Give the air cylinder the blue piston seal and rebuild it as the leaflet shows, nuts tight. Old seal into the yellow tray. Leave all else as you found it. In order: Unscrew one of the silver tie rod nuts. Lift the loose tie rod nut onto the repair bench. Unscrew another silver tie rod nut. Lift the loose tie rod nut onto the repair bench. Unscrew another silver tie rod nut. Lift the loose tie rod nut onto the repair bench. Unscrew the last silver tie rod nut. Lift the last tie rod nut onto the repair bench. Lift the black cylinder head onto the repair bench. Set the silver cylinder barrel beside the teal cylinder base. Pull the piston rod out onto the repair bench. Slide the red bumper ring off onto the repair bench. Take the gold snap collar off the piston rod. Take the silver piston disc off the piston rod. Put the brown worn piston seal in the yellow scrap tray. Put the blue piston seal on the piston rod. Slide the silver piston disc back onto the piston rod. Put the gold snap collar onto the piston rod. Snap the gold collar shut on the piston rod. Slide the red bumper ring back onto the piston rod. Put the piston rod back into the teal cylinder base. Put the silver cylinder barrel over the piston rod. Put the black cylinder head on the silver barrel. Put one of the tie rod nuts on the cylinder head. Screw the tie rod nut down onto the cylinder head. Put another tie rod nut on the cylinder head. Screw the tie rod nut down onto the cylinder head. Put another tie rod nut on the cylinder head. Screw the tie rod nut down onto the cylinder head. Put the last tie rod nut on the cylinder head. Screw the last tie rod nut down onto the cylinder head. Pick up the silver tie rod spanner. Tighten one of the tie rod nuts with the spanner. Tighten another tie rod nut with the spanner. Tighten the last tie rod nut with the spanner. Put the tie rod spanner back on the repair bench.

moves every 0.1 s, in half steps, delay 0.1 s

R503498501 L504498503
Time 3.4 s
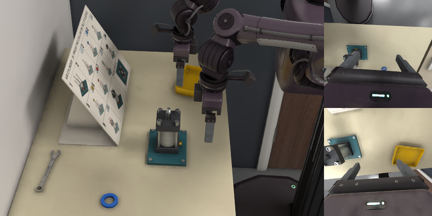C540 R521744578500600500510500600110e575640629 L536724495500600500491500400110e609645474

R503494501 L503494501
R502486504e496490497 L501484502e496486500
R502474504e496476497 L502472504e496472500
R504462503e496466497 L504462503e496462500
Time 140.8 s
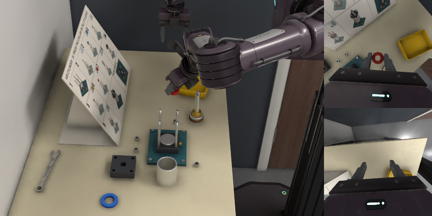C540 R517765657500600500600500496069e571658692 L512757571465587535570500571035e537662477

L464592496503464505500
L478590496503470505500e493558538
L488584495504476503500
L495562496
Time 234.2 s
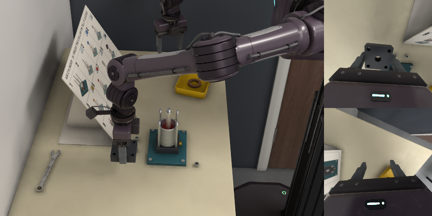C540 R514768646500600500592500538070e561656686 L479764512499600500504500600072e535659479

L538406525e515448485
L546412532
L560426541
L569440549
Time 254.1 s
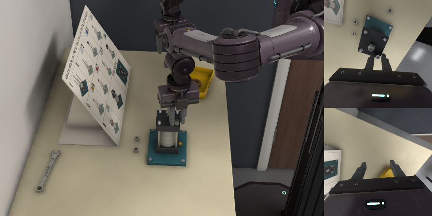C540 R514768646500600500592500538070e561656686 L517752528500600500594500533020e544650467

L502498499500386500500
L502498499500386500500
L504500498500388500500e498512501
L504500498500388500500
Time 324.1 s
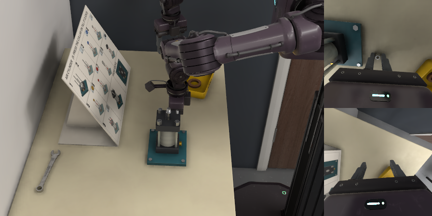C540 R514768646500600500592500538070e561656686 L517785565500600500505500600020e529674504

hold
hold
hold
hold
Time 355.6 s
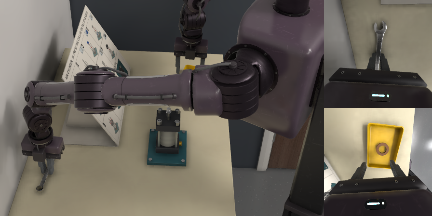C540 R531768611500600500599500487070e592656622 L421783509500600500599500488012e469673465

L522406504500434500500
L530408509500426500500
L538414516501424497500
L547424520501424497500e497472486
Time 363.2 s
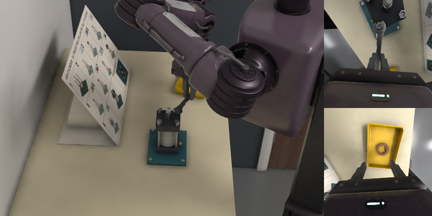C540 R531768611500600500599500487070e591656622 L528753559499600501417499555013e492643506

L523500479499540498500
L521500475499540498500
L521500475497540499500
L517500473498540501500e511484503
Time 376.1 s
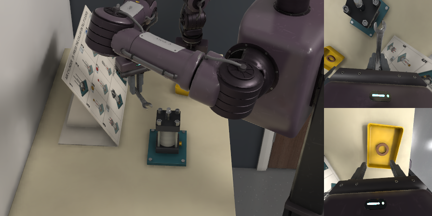C540 R531768611500600500599500487070e592656622 L486746557499600500414500449012e476649487

L499518498500456500500e502522508
L501510497500476500500e500514504
L503500496e502504504
hold
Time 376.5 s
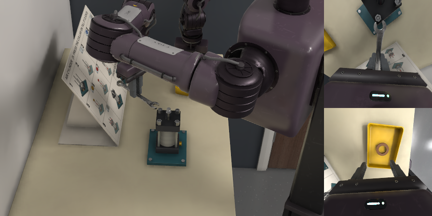C540 R531767611500600500599500487070e592656622 L485749557500600501432500427012e476654488

hold
hold
hold
L499506498
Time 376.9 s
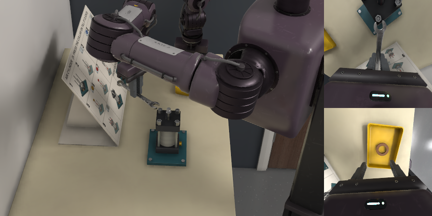C540 R531768611500600500599500487070e592656622 L486749557499600501431500427012e476653488

L500512500
L502516499
L504516498
L504508495
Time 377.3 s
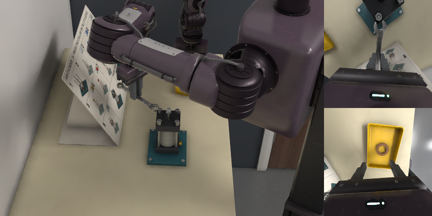C540 R531768611500600500599500487070e592656622 L486752557499600500431500427012e476655488

L506500494
L505498493
L502498492
L502498490500496500500
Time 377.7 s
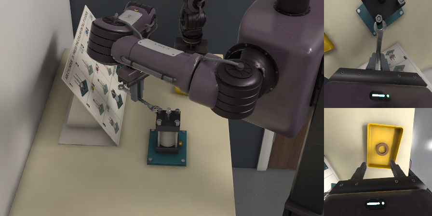C540 R531768611500600500599500487070e592656622 L486753557499600501431500427012e476656488

L499498489500494500500
L498498488500490500500
L498498488500488500500
L502498490
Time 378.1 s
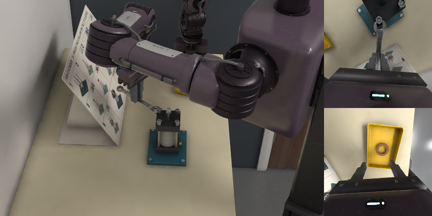C540 R531768611500600500599500487070e592656622 L486753555499600501436500423012e475656487

L502498495499498498500
hold
hold
L508498494
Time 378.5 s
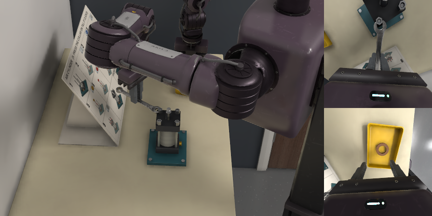C540 R531768611500600500599500487070e592656622 L486753555500600500438500422012e475657486

L516498492501502502500
L519498501501516502500
L517498511500530500500
L519498515500536500500
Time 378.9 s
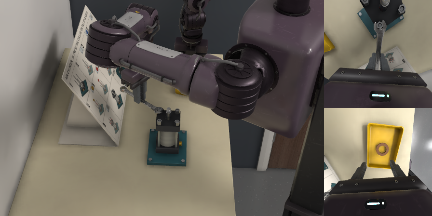C540 R531768611500600500599500487070e592656622 L489753555500600501432500427012e475656487

L519498515500536500500e517486527
L521498514500536500500e516488526
L523498513500538500500e514494522
L524498512502538499500e512496519
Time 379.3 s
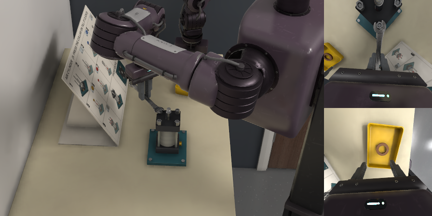C540 R531768611500600500599500487070e592656622 L493753559500600500415500447012e478654492

L525498509502538499500e511496517
L527498508500540500500e515490519
L528498506500540500500
L530498505502540499500
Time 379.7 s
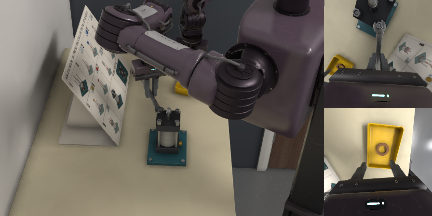C540 R531768611500600500599500487070e592656622 L498753561499600500404499472013e481652495

L529498503502540499500
L530498502502540499500
L531498499502540499500
L532498497500542500500
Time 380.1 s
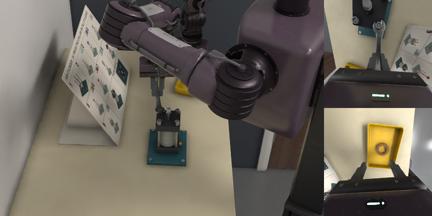C540 R531768611500600500599500487070e592656622 L503753562500600500400500498013e483651498

L534498496500542500500
L535498493501542497500
L536498490501542497500e509486509
L535498488501544497500
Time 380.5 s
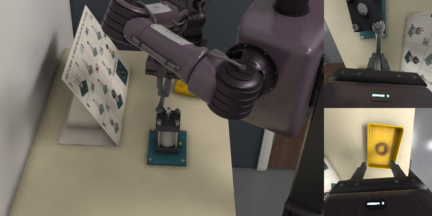C540 R531768611500600500599500487070e592656622 L508753562499600500403499525013e485649500

L535498486499544498500
L535498484499542498500
L534498480499542498500
L535498477498544496500
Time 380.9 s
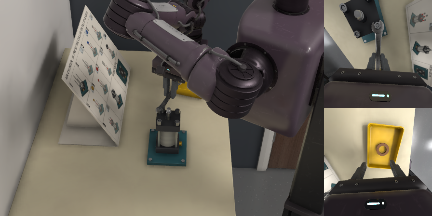C540 R530768611500600500599500487070e592656622 L513753561498600501413498550014e486646501

L534498475498544496500
L533498473498544496500
L532500471498542496500e509486504
L525500475498528496500e506490503
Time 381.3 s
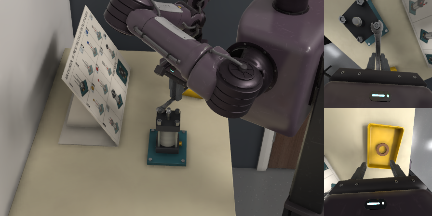C540 R530768611500600500599500487070e592656622 L517753558499600502430498572014e487644501

hold
hold
L514500484496508497500
hold
L514500484496506497500
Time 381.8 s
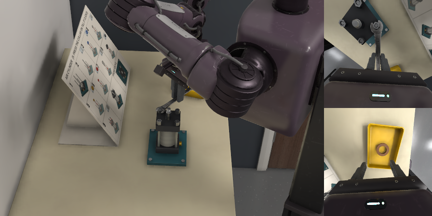C540 R530768611500600500599500487070e592656622 L518753557498600502435497576014e488642501

L508500489496496497500
L503500496497484495500
L496500502498476496500
L490500507499476498500
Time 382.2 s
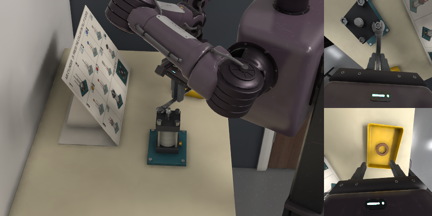C540 R531768611500600500599500487070e592656622 L518753557499600501430499571013e487643501

L496500518500482500500
L506496524
L507478514
L504460500
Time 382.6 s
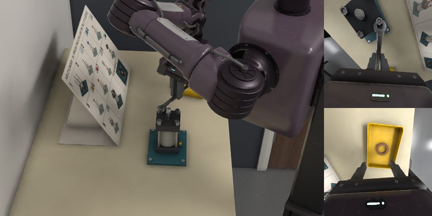C540 R531768611500600500599500487070e592656622 L518753561500600500422500562012e489645503

L512452485500502500500
L524452469500504500500
L540456456500506500500e498468483
L552468448500506500500e500474487
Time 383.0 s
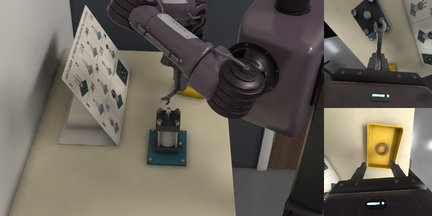C540 R531768611500600500599500487070e591656622 L521743559500600501423499563012e488640500

L550500449500506500500
L541532458500506500500
L524548473
L508544489
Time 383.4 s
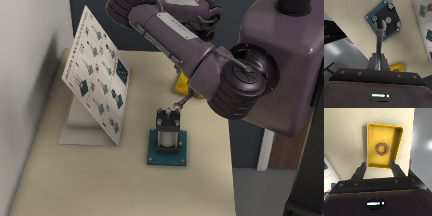C540 R531767611500600500599500487070e592656622 L531743549499600501426499567012e488639499

L501526497
hold
hold
hold
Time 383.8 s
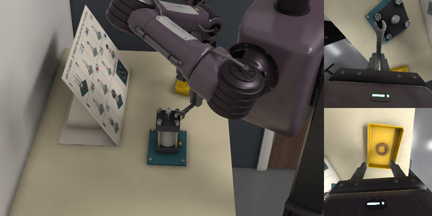C540 R531768611500600500599500487070e591656622 L532750548500600501426499567012e488643501

L501510493500502500500
L501520493
L500514491
L500502491
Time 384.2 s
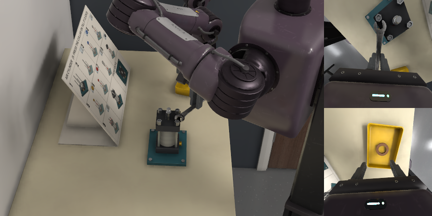C540 R531768611500600500599500487070e592656622 L532752547500600501427499568012e488644502

L499498494
L497498495
L494498497500496500500
L492498498500492500500
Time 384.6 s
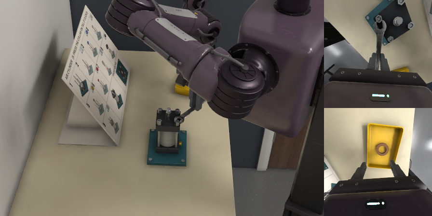C540 R531768611500600500599500487070e592656622 L531753546500600501427499568012e487645501

L490498498500490500500
L491498500500488500500
hold
hold
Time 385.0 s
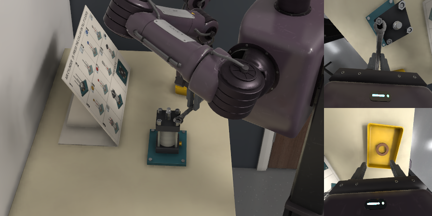C540 R531768611500600500599500487070e592656622 L529752547500600500421500562012e486645500

hold
L497498490
L497498481500502500500e496492493
L505500479500516500500
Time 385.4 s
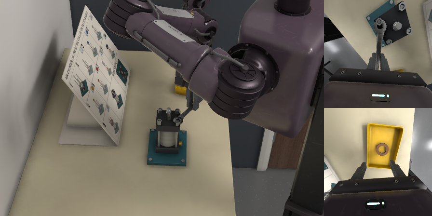C540 R531768611500600500599500487070e592656622 L529752546500600500421500561012e485645499

L515500481500530500500
L518498479501534502500
L517498477500536500500
L518498475500538500500
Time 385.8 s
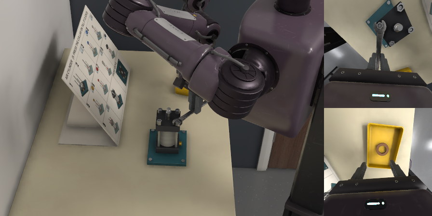C540 R531768611500600500599500487070e591656622 L531753543500600501433499574012e486643499

L517498473500540500500
L515498474498538501500e509486504
L515498472498538501500e509486504
L514498470498540501500e505486502
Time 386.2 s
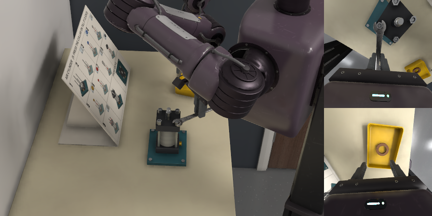C540 R531768611500600500599500487070e592656622 L534753538500600501455499589012e487641500

L511498469498540501500e504488500
L508500468497540499500e504488498
L507500467497540499500
L505500466498540501500
